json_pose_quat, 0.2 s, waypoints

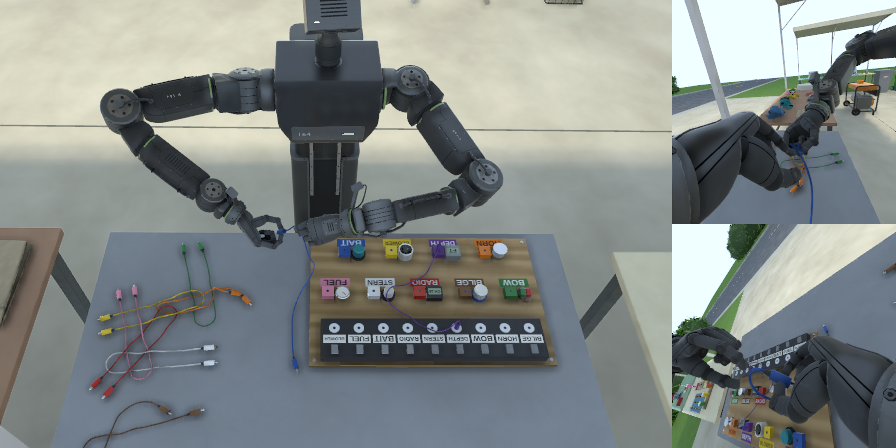R 399 -118 268, -12 98 -15, 87 3 -49, 3, tips 15 27 91, 16 48 91, 5 37 56, -8 35 50, -18 34 45. L 411 -66 305, -45 -48 -75, -46 85 -26, 15, tips 13 -20 104, 13 -59 105, 5 -37 62, -8 -34 55, -17 -33 50. Base. Camera 1263 -53 1436, -61 4 -79, 4 100 3
{"right": {"position": [0.399, -0.118, 0.268], "rotation": [0.581, -0.633, -0.421, -0.293], "gripper": 0.003, "thumb": [0.015, 0.027, 0.091], "index": [0.016, 0.048, 0.091], "middle": [0.005, 0.037, 0.056], "ring": [-0.008, 0.035, 0.050], "little": [-0.018, 0.034, 0.045]}, "left": {"position": [0.411, -0.066, 0.305], "rotation": [0.290, 0.188, -0.916, 0.203], "gripper": 0.015, "thumb": [0.013, -0.020, 0.104], "index": [0.013, -0.059, 0.105], "middle": [0.005, -0.037, 0.062], "ring": [-0.008, -0.034, 0.055], "little": [-0.017, -0.033, 0.050]}, "base": [0.000, 0.000, 0.000]}

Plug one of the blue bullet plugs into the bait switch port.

{"right": {"position": [0.392, -0.105, 0.263], "rotation": [0.592, -0.636, -0.413, -0.272], "gripper": 0.000, "thumb": [0.015, 0.032, 0.089], "index": [0.016, 0.043, 0.089], "middle": [0.005, 0.037, 0.054], "ring": [-0.008, 0.036, 0.048], "little": [-0.018, 0.035, 0.044]}, "left": {"position": [0.416, -0.087, 0.304], "rotation": [0.287, 0.190, -0.916, 0.206], "index": [0.012, -0.059, 0.105], "ring": [-0.008, -0.034, 0.054], "little": [-0.017, -0.032, 0.049]}}
